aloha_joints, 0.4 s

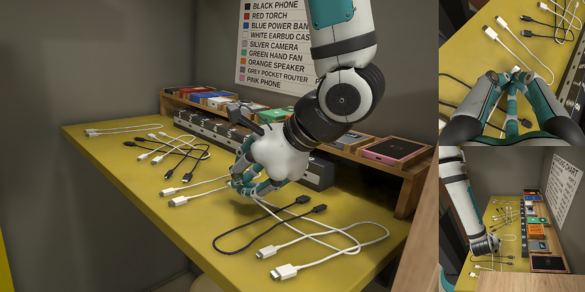R joints 48 77 84 -152 -56 122, 396 -232 51, -5 64 -77, 97 -16 -20, 9, tips 0 -12 148, 11 -4 147, 7 10 147, -7 10 147, -11 -4 147. Torso joints 964. Base. Camera 28 -582 300, 62 71 -34, 77 -64 5
[0.845, 1.343, 1.458, -2.660, -0.986, 2.123, 0.06, 0.000, -0.012, 0.148, 0.011, -0.004, 0.147, 0.007, 0.010, 0.147, -0.007, 0.010, 0.147, -0.011, -0.004, 0.147, 0.964, 0.000, 0.000, 0.000]

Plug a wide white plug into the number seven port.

[0.848, 1.331, 1.491, -2.610, -0.953, 2.142, 0.00, 0.000, -0.010, 0.146, 0.010, -0.004, 0.146, 0.006, 0.008, 0.146, -0.006, 0.008, 0.146, -0.010, -0.003, 0.146, 0.964, 0.000, 0.000, 0.000]
